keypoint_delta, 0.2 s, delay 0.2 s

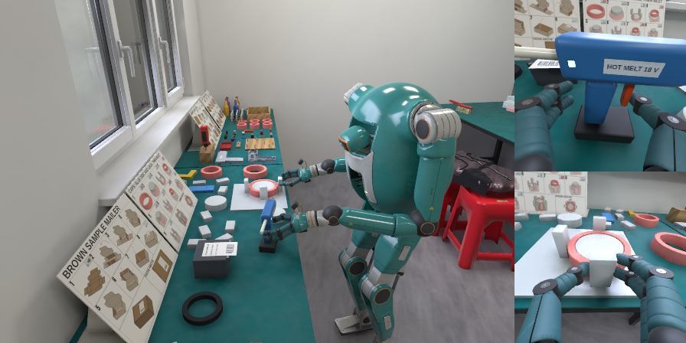R 94 700 1529, -95 31 5, 2 -12 99, 32, tips 0 -22 146, 12 28 146, -12 26 147. L 16 676 1075, -95 27 15, 16 -1 99, 78, tips 0 48 145, 12 -47 147, -12 -47 147. Base. Camera 761, -2 39 92, 100 4 0

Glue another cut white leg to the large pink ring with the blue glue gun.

R498500501500500514499504484t500507498i500496500m500492498 L500500500500500495501500504t500497500i500500500m500500500 B500500500
